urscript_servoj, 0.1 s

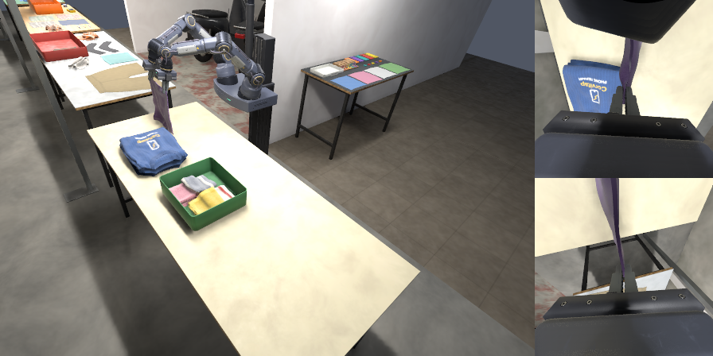R joints -13 48 9 64 -49 75 -55, 623 -155 277, 20 -31 -93, 98 1 21, 3. L joints -13 49 14 62 -36 69 -57, 623 64 278, 21 0 -98, -98 0 -21, 4. Torso joints 577. Base. Camera 1211 1706 1045, -51 -57 -64, -78 62 8
servoj([-0.2259, 0.8417, 0.1556, 1.1197, -0.8496, 1.3160, -0.9677]) # right
rq_move(248) # right
servoj([-0.2303, 0.8605, 0.2406, 1.0823, -0.6306, 1.2093, -0.9945]) # left
rq_move(245) # left
set_torso([0.577])
set_base([0.000, 0.000, 0.0000])

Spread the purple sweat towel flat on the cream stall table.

servoj([-0.2199, 0.8054, 0.1531, 1.2220, -0.8513, 1.2644, -0.9216]) # right
rq_move(249) # right
servoj([-0.2250, 0.8229, 0.2344, 1.1897, -0.6372, 1.1477, -0.9575]) # left
rq_move(255) # left
set_base([0.000, 0.000, -0.0001])
